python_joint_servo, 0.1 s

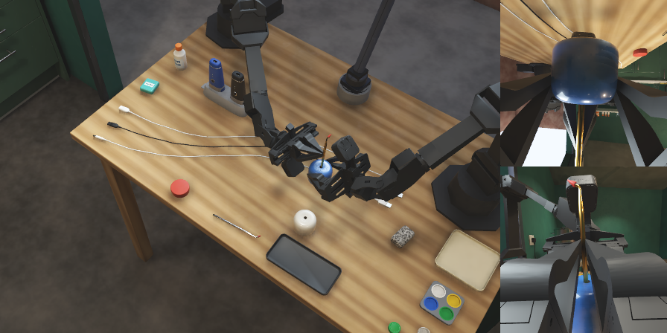R joints 55 56 58 142 58 36, 377 174 205, 0 92 39, 100 -1 2, 4. L joints 20 5 118 72 58 -114, 379 180 152, 1 -86 -51, 100 0 2, 58. Camera 1030 617 1257, -39 -41 -82, -73 69 0
right.servo_j([0.965, 0.974, 1.016, 2.475, 1.008, 0.636])
right.gripper.move(0.004)
left.servo_j([0.347, 0.093, 2.063, 1.262, 1.009, -1.995])
left.gripper.move(0.058)

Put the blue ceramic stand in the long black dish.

right.servo_j([0.964, 0.995, 1.016, 2.485, 1.027, 0.618])
right.gripper.move(0.000)
left.gripper.move(0.048)
